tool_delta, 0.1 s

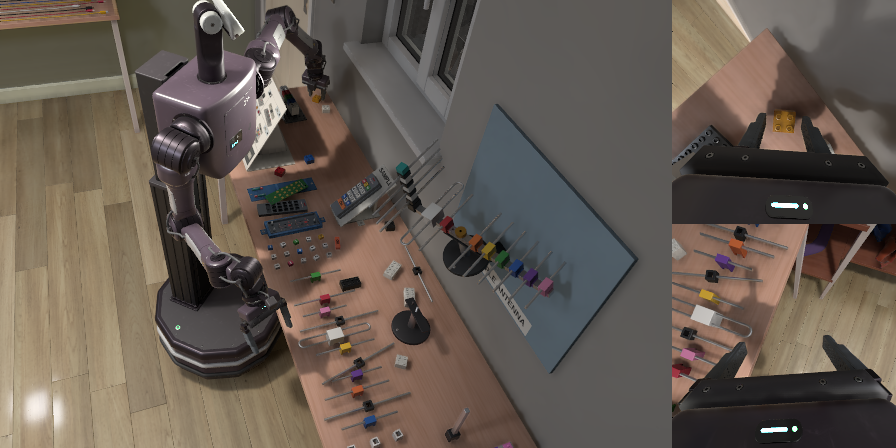R -56 1339 823, 34 88 -34, -71 0 -71, 110. L 43 1418 2095, 11 96 25, 91 0 -41, 50. Base. Camera 1448, 6 73 68, 100 -9 0

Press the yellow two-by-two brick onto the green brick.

R500500500 L498500507500500500500 B500500500
